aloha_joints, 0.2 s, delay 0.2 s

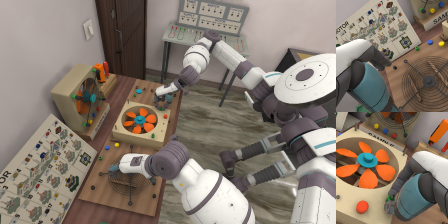R joints 145 65 -101 128 63 -79 89, 691 -251 936, 6 13 -99, 94 -35 1, 2, tips 22 43 153, 24 74 155, 9 56 78. L joints 133 45 -80 94 77 -72 30, 863 164 1018, 0 0 -100, -94 34 0, 119, tips 22 14 152, 30 -130 154, 6 -130 154. Torso joints 271. Base. Camera 860 443 1697, -20 -64 -74, -98 17 11
[2.323, 0.792, -1.394, 1.644, 1.348, -1.257, 0.530, 1.00, 0.022, 0.014, 0.152, 0.030, -0.130, 0.154, 0.006, -0.130, 0.154, 2.528, 1.140, -1.758, 2.234, 1.092, -1.378, 1.550, 0.02, 0.022, 0.043, 0.153, 0.024, 0.074, 0.155, 0.009, 0.056, 0.078, 0.271, 0.000, 0.000, 0.000]

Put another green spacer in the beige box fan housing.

[2.323, 0.792, -1.394, 1.644, 1.348, -1.257, 0.530, 1.00, 0.022, 0.014, 0.152, 0.030, -0.130, 0.154, 0.006, -0.130, 0.154, 2.527, 1.139, -1.758, 2.234, 1.091, -1.378, 1.550, 0.09, 0.022, 0.036, 0.153, 0.023, 0.081, 0.155, 0.009, 0.054, 0.081, 0.271, 0.000, 0.000, 0.000]
